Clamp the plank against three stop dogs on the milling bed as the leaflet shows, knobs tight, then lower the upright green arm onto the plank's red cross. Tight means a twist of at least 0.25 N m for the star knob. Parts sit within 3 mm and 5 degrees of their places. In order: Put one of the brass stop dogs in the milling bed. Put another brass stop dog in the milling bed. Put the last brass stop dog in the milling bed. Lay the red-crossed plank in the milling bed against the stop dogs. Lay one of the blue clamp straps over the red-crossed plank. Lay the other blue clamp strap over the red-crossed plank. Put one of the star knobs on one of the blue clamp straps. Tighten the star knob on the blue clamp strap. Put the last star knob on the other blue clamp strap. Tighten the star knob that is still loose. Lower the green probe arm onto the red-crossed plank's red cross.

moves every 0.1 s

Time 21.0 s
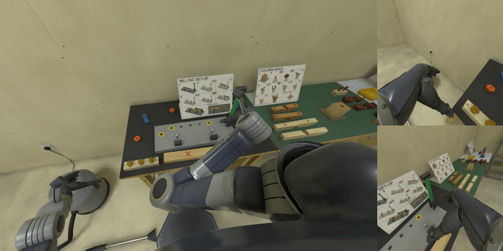C551 R550602347469577556588500548096t515488623i521606624m504606625r487607622l472604602e486602271 L389640293518577562596499472096t515512623i521394624m504394625r487393622l472396602e429612179 E481551

B527455488
B529451486
B531447486
B533444485
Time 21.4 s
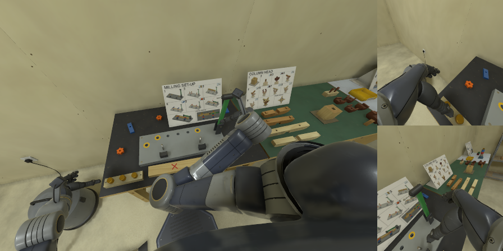C551 R549602347469577556588500548096t515488623i521606624m504606625r487607622l472604602e486602269 L388640292518577561596499472096t515512623i521394624m504394625r487393622l472396602e428612178 E481551

B534442484
B534442485
B533444485
R501499498 B532446485
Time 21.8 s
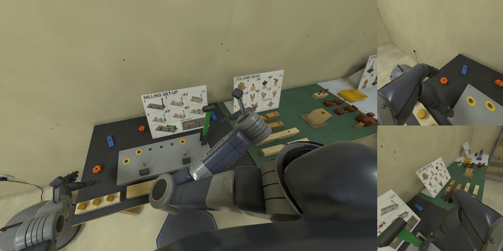C551 R549603346469577556588500548096t515488623i521606624m504606625r487607622l472604602e485602268 L388640292518577561596499472096t515512623i521394624m504394625r487393622l472396602e427612177 E481551

B530450486
B527455488
B524460490
B520466491
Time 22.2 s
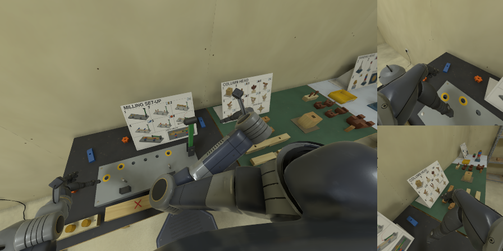C551 R549602346469577556588500548096t515488623i521606624m504606625r487607622l472604602e485602268 L388640291518577561596500472096t515512623i521394624m504394625r487393622l472396602e427611177 E481551

B516474493
B511482495
B506490497
hold
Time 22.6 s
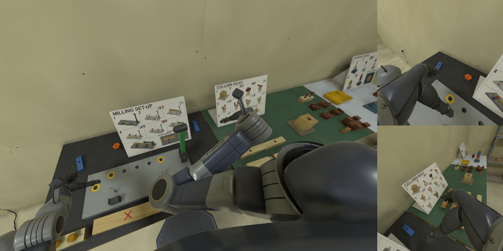C551 R549603346469577556588500548096t515488623i521606624m504606625r487607622l472604602e484602268 L388640291518577561596500472096t515512623i521394624m504394625r487393622l472396602e427611176 E481551

hold
hold
hold
hold
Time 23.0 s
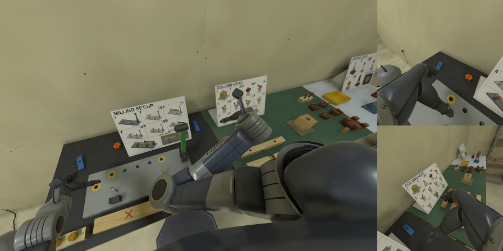C551 R549602346469577556588500548096t515488623i521606624m504606625r487607622l472604602e486602270 L388640292518577562596499472096t515512623i521394624m504394625r487393622l472396602e428612179 E481551

hold
hold
hold
hold
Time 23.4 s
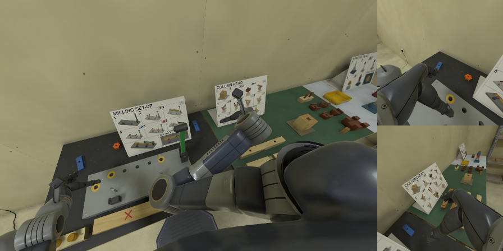C551 R549602346469577556588500548096t515488623i521606624m504606625r487607622l472604602e485602269 L388640292518577561596499472096t515512623i521394624m504394625r487393622l472396602e427612178 E481551

E507501
E528504
E554508
E571511
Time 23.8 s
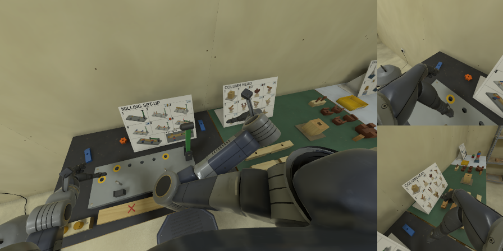C552 R560602341475577559592500539096t515488623i521606624m504606625r487607622l472604602e489602270 L394640303524577559593499463096t515512623i521394624m504394625r487393622l472396602e423611186 E486552

E567510
E544507
hold
hold
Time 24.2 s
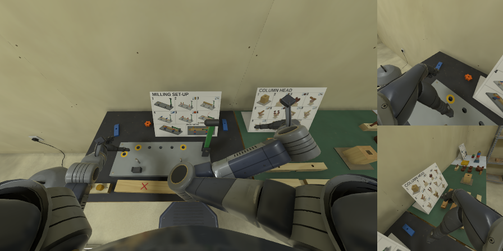C554 R583601325488577563598500518096t515488623i521606624m504606625r487607622l472604602e498601272 L413639325537577552582499443096t515512623i521394624m504394625r487393622l472396602e414611204 E499554

hold
hold
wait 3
Li499500500m500508500r500502501
Li497500500m500530494r500525500l501510505
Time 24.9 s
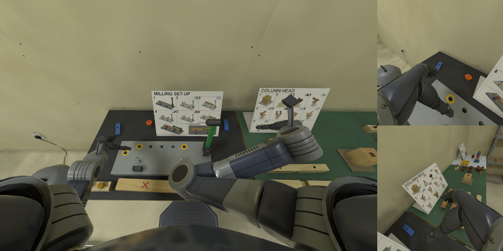C554 R584601324489577563599500517096t515488623i521606624m504606625r487607622l472604602e498601272 L414639326538577552581499442096t515512623i521394624m504398625r487394622l472396602e414611205 E500554

Li495500500m501553474r501555484l504540505
Li495500500m502552453r502560458l507563484
Lm502532456r502540445l506553458
Lr501514460l502526457
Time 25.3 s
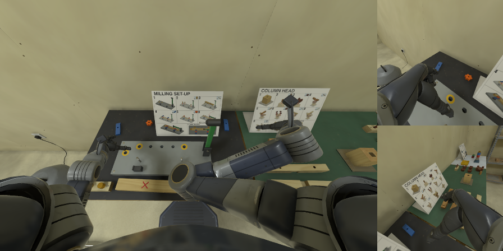C554 R584601324489577563599500517096t515488623i521606624m504606625r487607622l472604602e498601272 L414639326538577552581499442072t515512623i515395624m506456579r489459576l478462579e414611205 E500554

Lr501502483l501504471
Lr501500496l500499489
hold
Lr500500499l501500498
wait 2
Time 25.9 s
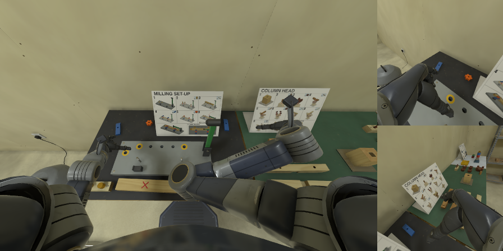C554 R584601324489577563599500517096t515488623i521606624m504606625r487607622l472604602e498601272 L414639326538577552581499442072t515512623i515395624m506457575r490460566l479461560e414611205 E500554

hold
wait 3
L496499491500495500500t500494502i500512502
L491499481500488500500t500488502i500517502
L486499469499481501500t500489501i500516501
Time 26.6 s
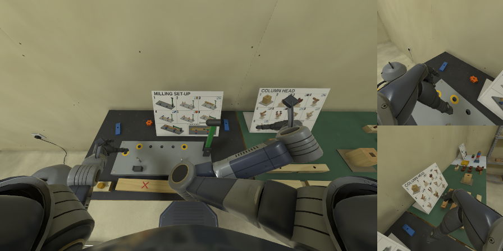C554 R584601324489577563599500517096t515488623i521606624m504606625r487607622l472604602e498601272 L412639322533577555586499449062t515507624i515405626m506457575r490460566l479461560e419611202 E500554

L482499460499475501500t500489500i500511500e542496476
L478499455499472501500t500491499i500504500e544493477
L476501453498470500500t500490500i500505500e544493482
L476505454498469500500t500497500i500505500m500500499e542494489
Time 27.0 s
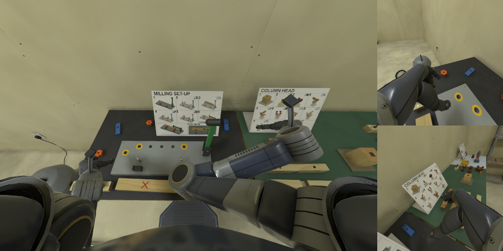C554 R584601324489577563599500516096t515488623i521606624m504606625r487607622l472604602e498601272 L399639302504578562600500495041t515493624i515416626m506457575r490460566l479461560e438608192 E500554

L477510456498470500500t500486500i501517499m500500497r500500498l500499498e538497496
L479521459498470500500t500499500i500501500m500500499r500499500l500499500e534503504
L482532464498469500500t501486499i501510499m500500499r500500499l500500499e528510512
L487539475498470499500t500503500i499492500m500500502r500500501l500500501e519518522
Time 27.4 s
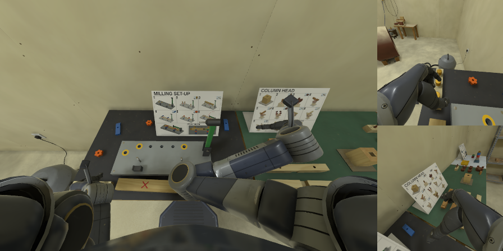C554 R584601324489577563599500517096t515488623i521606624m504606625r487607622l472604602e498601272 L389650285476580555591500540028t516484624i516425625m506457573r490460565l479461559e453609193 E500554

L493542486498473499500
L497535494498481500500
L499524498499488500500
L501513499
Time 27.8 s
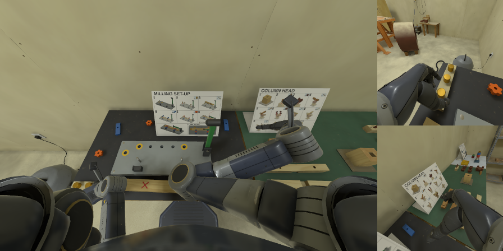C554 R584601324489577563599500517096t515488623i521606624m504606625r487607622l472604602e498601272 L387663282463581546579500562036t515489625i515418625m506457575r490460566l479461560e457617203 E500554

hold
hold
hold
L500506499500500499500t500495500i500504500
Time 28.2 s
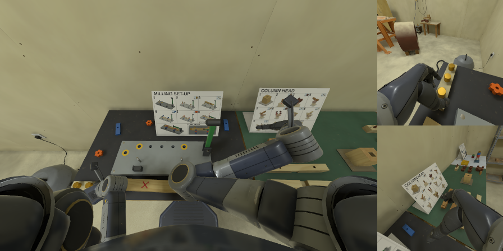C554 R584601324489577563599500517096t515488623i521606624m504606625r487607622l472604602e498601272 L388664282463581546578500562036t515489625i515418625m506457575r490460566l479461560e457617203 E500554

L500512498t500494500i500505500
L501514498i500505500
L501514499t500495500i500505500
L500511499i500505500
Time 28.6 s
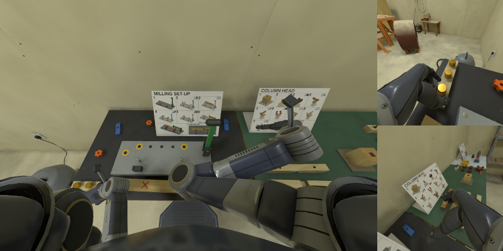C554 R584601324489577563599500517096t515488623i521606624m504606625r487607622l472604602e498601272 L388671282464581546578500562027t515482625i515424625m506457575r490460566l479461560e457618204 E500554

L500507499t500496500i500505500
L501503499t500496500i500505500
Lt500495500i500505500
Lt500495500i500505500
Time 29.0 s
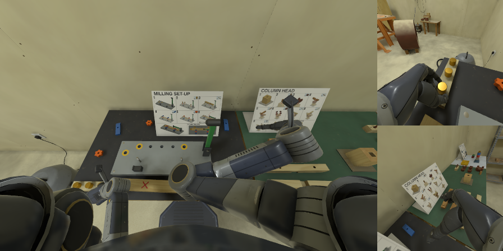C554 R584601324489577563599500517096t515488623i521606624m504606625r487607622l472604602e498601272 L388673282464581546578500563019t516477625i515430625m506457575r490460566l479461560e457618204 E500554

Lt500495500i500505500
Lt500495500i500505500
Lt499495500i500505500
Lt499494500i500500499
Lt500492498i501508498m500500499r500500499l500500499
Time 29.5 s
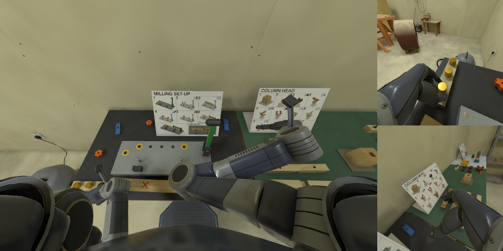C554 R584601324489577563599500517096t515488623i521606624m504606625r487607622l472604602e498601272 L388672282464581546578500563013t515473625i515433626m506457575r490460566l479461560e457618204 E500554

L500500499t501485495i502516495m500500497r500500497l500500497
Lt502479492i503523492l501500497
Lm500500497r500500497
Lt502479493m500500497r500500497l501499498
L501494499m500500497l501500498
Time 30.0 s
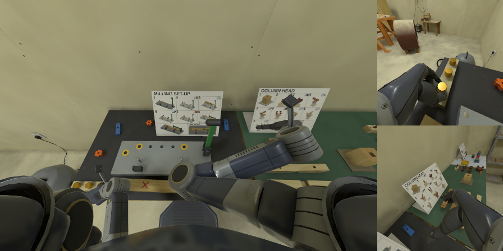C554 R584601324489577563599500517096t515488623i521606624m504606625r487607622l472604602e498601272 L388673282464581546578500562011t515472624i515435625m506456571r490460562l479460556e457618204 E500554

L501485499m500500497r500500497l500500498
L501474501500501500500m500500497r500500497l500500498
L501465503500503500500
L505462513500506500500i504521493m500500497r500499497l500499498
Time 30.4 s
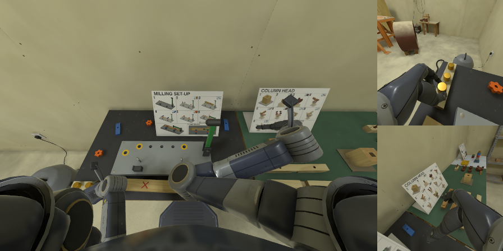C554 R584601324489577563599500517096t515488623i521606624m504606625r487607622l472604602e498601272 L388662283465581546579500561011t515472624i515435625m507456567r490460559l479460554e457617203 E500554

L510463530500508501500
L515472543500509501500t503479493m500500497l500499498
L517484550500509500500
L518494554501510500500i502521493m500499498r499499499l500499499
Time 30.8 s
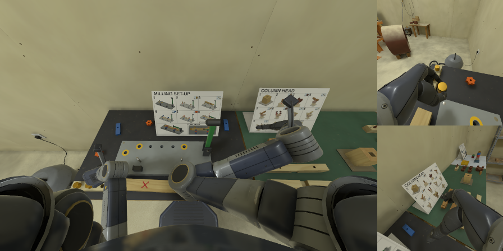C554 R584601324489577563599500517096t515488623i521606624m504606625r487607622l472604602e498601272 L394651300471581550587500550011t515471624i516435625m507456564r490459557l478459552e452624213 E500554

L519501554501510500500
L518509550500509500500
L516519545500509500500r500498499
L512524532501508500500
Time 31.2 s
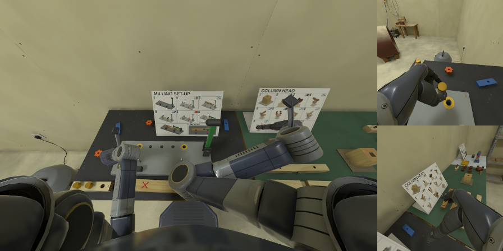C554 R584601324489577563599500517096t515488623i521606624m504606625r487607622l472604602e498601272 L402655323478581554593500537011t515471624i515435625m507455563r490458556l478458551e448629229 E500554

L506525515501505500500
L502518503501503500500
L501508498
hold
